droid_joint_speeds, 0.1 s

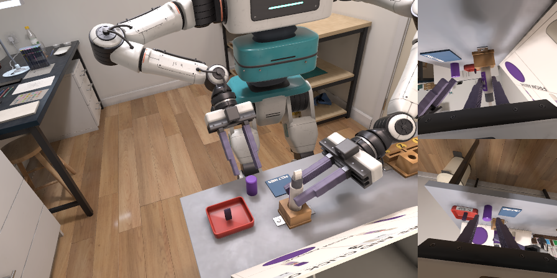R joints 86 61 -123 136 11 -61 94, 451 -206 66, 70 12 -71, -17 99 0, 50. L joints 84 10 -130 63 -133 -30 -136, 578 -126 81, 21 -92 -33, 97 22 0, 27. Torso joints 319. Base. Camera 947 -297 540, -81 1 -59, 12 98 -14

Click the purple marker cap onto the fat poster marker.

[-0.07, -0.14, 0.04, -0.19, 0.00, 0.06, 0.04, 0.64, 0.00, -0.01, -0.01, -0.02, 0.00, -0.01, 0.01, 1.00, 0.000, 0.000, 0.000, 0.00]
